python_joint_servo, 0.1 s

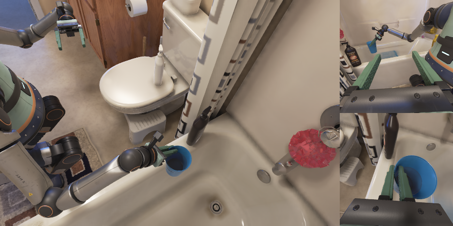R joints 9 49 18 98 -125 67 -15, 530 -496 242, 78 2 -63, 11 -99 11, 10. L joints 31 31 -15 107 -58 81 -52, 370 64 379, -22 -97 -7, -98 22 1, 80. Torso joints 40. Camera 273 -712 998, 37 40 -84, 84 -54 12
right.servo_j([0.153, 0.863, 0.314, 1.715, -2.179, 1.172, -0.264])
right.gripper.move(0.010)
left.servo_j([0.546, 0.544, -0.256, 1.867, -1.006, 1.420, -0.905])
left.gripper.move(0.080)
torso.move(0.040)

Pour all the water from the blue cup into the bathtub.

right.servo_j([0.110, 0.859, 0.416, 1.622, -2.209, 1.123, -0.244])
right.gripper.move(0.000)
